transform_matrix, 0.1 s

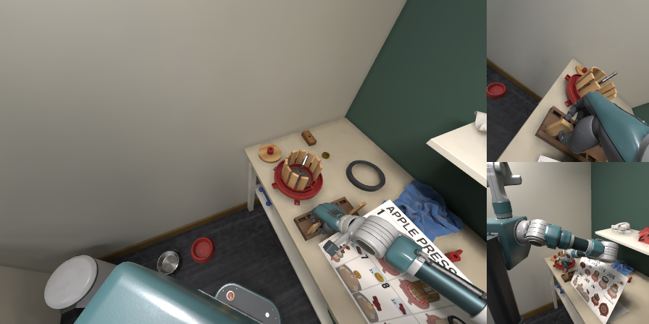R 420 -126 112, 0 0 -100, 70 71 0, 11, tips 15 29 124, 15 66 125, 6 44 74, -10 40 66, -21 39 60. Base. Camera 121 24 763, 56 23 -80, 39 -92 0
matrix: -0.711 0.703 0.003 0.420 0.703 0.711 -0.002 -0.126 -0.004 0.000 -1.000 0.112; gripper: 0.011; thumb: 0.015 0.029 0.124; index: 0.015 0.066 0.125; middle: 0.006 0.044 0.074; ring: -0.010 0.040 0.066; little: -0.021 0.039 0.060
base: 0.000 0.000 0.000

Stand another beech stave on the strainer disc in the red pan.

matrix: -0.711 0.703 0.004 0.420 0.703 0.711 -0.002 -0.125 -0.004 0.002 -1.000 0.110; gripper: 0.007; thumb: 0.015 0.032 0.124; index: 0.015 0.063 0.125; ring: -0.010 0.040 0.065
